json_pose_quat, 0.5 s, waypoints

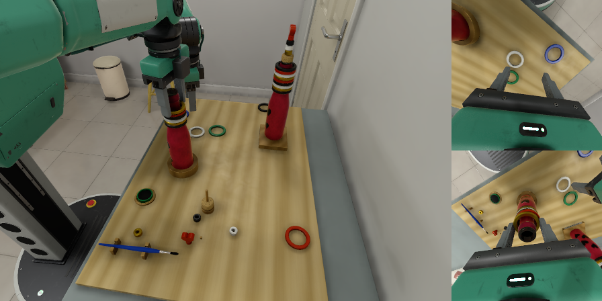R 502 12 231, 0 0 -100, 31 95 0, 54. L 496 207 120, -2 0 -100, -33 94 1, 71. Base. Camera 659 -464 542, -5 73 -69, 100 8 1
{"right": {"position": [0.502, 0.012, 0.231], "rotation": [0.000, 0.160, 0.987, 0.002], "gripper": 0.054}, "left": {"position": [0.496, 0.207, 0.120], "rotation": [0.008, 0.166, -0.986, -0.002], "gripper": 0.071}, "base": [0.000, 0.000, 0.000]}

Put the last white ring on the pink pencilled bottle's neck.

{"right": {"position": [0.502, 0.011, 0.231], "rotation": [0.002, 0.159, 0.987, 0.001], "gripper": 0.070}, "left": {"position": [0.512, 0.177, 0.064], "rotation": [0.004, 0.171, -0.985, 0.000]}}
